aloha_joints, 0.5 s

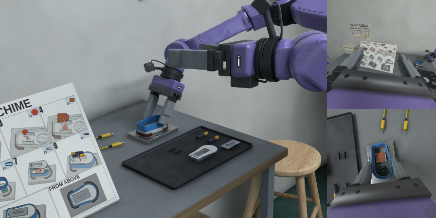R joints 98 49 58 71 119 50 -65, 648 -286 50, 33 44 -83, 81 -59 0, 54. L joints 133 111 77 137 77 40 -9, 468 326 427, 92 -39 -7, -40 -90 -17, 94. Torso joints 715. Base. Camera 374 1195 684, 15 -91 -37, -99 -15 -4
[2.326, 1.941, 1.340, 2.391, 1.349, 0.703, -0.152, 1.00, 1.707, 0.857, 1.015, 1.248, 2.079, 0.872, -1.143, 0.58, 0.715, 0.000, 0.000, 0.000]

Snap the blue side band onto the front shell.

[2.329, 1.946, 1.346, 2.392, 1.356, 0.709, -0.159, 1.00, 1.729, 0.866, 1.003, 1.275, 2.060, 0.876, -1.119, 0.74, 0.714, 0.000, 0.000, 0.001]
